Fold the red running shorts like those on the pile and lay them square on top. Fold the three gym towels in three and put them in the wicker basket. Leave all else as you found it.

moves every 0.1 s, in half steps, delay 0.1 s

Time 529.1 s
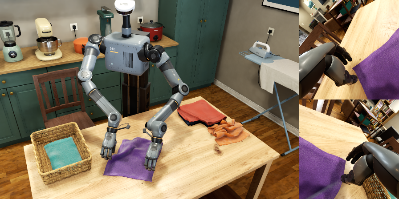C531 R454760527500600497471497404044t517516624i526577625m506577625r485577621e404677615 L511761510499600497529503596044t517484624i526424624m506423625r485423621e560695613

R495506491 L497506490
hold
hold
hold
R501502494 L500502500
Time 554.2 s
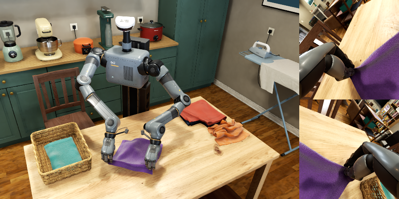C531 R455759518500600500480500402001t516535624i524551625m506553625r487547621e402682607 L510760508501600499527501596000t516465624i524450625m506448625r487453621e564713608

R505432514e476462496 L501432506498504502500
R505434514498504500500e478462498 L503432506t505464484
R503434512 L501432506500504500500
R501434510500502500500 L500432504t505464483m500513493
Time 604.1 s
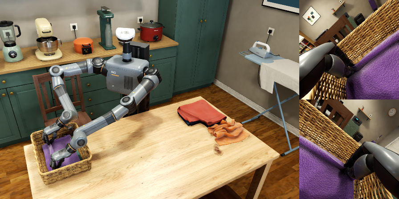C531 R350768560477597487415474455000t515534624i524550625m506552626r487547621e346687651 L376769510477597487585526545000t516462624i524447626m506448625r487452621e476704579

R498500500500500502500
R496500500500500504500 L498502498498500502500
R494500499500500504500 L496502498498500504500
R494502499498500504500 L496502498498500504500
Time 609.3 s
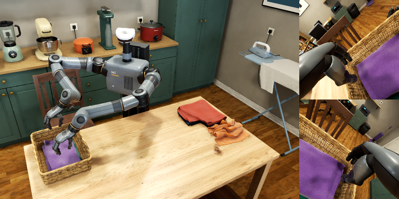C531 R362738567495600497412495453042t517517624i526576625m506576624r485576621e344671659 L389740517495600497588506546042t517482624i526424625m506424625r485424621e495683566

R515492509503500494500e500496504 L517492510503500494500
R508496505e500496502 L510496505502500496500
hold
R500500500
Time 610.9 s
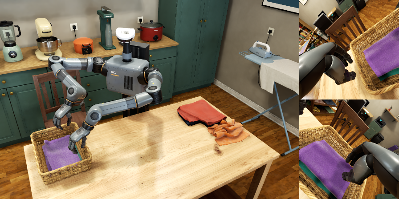C531 R382731559500600500428500430030t517524623i526570624m506571624r485571621e347670651 L413732511500600499582501557028t517475623i526430624m506430625r485429621e514676564

R547494468500476500500 L562496478502490498500
R547496468500476500500 L565496476502490498500
R547500466498474500500 L563498476500490500500
R547500466498474500500 L563500476500490500500e541492508
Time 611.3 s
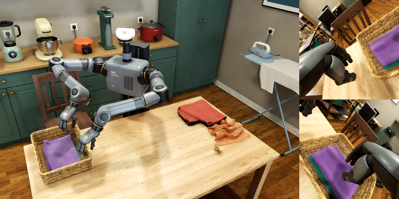C531 R392730552499600500442500418031t517523623i526570624m506571624r485571621e350669645 L427732506500600500578500563031t517477623i526430624m506429625r485429621e524674564

R547500468500476498500 L562502478500490500500e541488510
R547500468500476498500 L562500478500488500500e539494510
R547502468500474500500 L565502476500488500500e537498509
R547504468500474500500 L562504478500490500500
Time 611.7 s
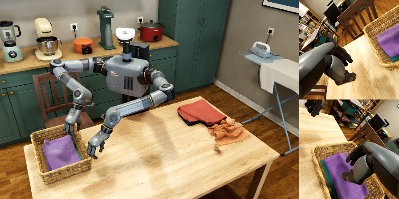C531 R402730545500600500459500409031t517523623i526570624m506571624r485571621e353671638 L440732501500600499572501569031t517477623i526430624m506429625r485429621e533673566

R541504472498478500500 L554504479500492500500
R534504477498484500500 L544502482500492500500
R524502482500488500500 L533502489
R517500488500490500500 L523502492500496498500
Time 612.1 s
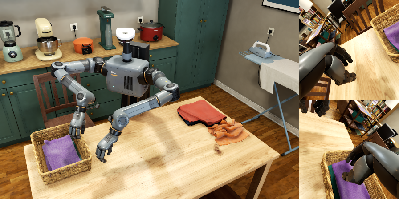C531 R410731539500600500472500404031t517523623i526570624m506571624r485571621e357672632 L451732497500600499568501573031t517477623i526430624m506429625r485429621e540673568

R509500495 L513500495
R502500498
hold
hold
hold
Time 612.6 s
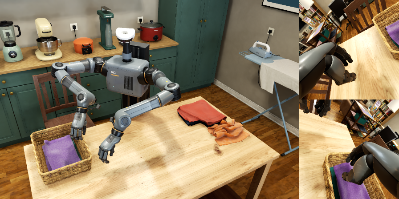C531 R412731537500600500476500403031t517523623i526570624m506571624r485571621e358673630 L454733496500600499567500574031t517477623i526430624m506429625r485429621e541673569

hold
B496500501
B486500501
B472500500
L503494508 B458500500
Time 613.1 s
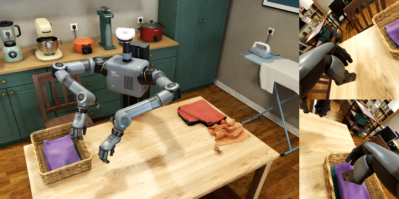C531 R412732538500600500476500403031t517523623i526570624m506571624r485571621e359673633 L454733497501600500567500574031t517477623i526430624m506429625r485429621e542673571

B448500500
B442500501
R501496506498500500500 B440500500
B443500500
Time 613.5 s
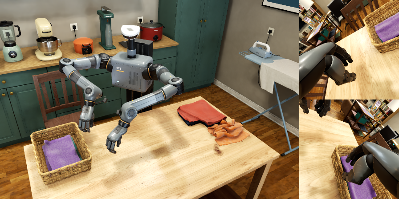C531 R421731559500600500476500403031t517523623i526570624m506571624r485571621e366673652 L462732518500600499567500574031t517477623i526430624m506429625r485429621e550673590

B451500500
B462500500
R498502496 B475500500
B489500501
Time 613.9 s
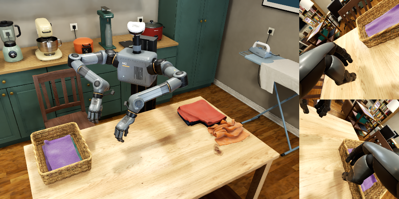C531 R429731580500600499476499403031t517523623i526570624m506571624r485571621e374673672 L470732538500600499567501574031t517477623i526430624m506429625r485429621e558673610

B498500506
B500500515
B498500527
R506496503 L506496503 B497500538
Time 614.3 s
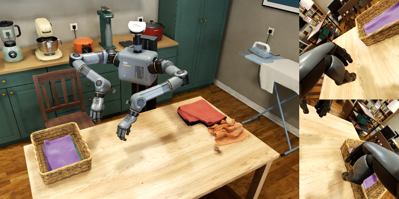C531 R431732580500600500477500403031t517523623i526570624m506571624r485571621e376673673 L474733540501600500566500575031t517477623i526430624m506429625r485429621e561673614

B496500548
R506498501 B496500556
L502502498 B495500563
B495500569
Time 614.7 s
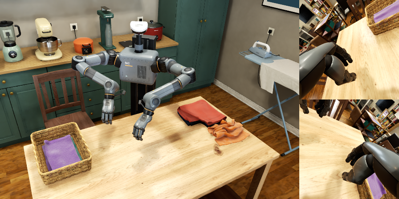C531 R452731576500600500491500400031t517523623i526570624m506571624r485571621e384673659 L499733541501600499555500583031t517477623i526430624m506429625r485429621e575673626

B494500574
L502498504 B494499579
R502498502 B493499581
R502500500500498500500 B493499582
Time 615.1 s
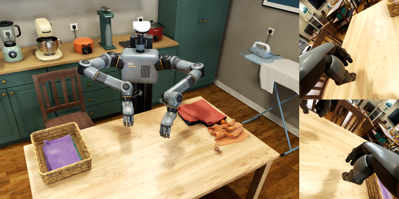C531 R484731573500600500512500401031t517523623i526570624m506571624r485571621e400673640 L538733549501600500536500593031t517477623i526430624m506429625r485429621e594673649

B494499580
B494499579
B494499575
B495499569
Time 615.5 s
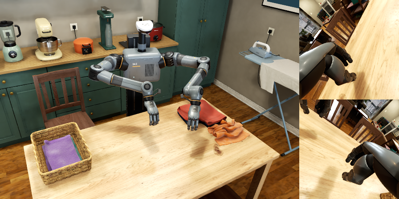C531 R521731578500600500536500407031t517523623i526570624m506571624r485571621e423673624 L579733569501600500513500599031t517477623i526430624m506429625r485429621e609673678

R498498502 B495500562
Re498490502 B496500554
R496500498 B496500546
L496498498 B497500536
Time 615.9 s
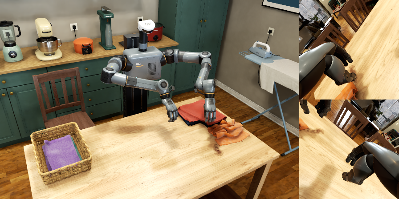C531 R548731589500600500553500415031t517523623i526570624m506571624r485571621e443672615 L607733590500600500494500600031t517477623i526430624m506429625r485429621e616673704

R496500498500502500500 B498500526
B499500515
R496500498 L496500496500500500500 B501500507
B509500508
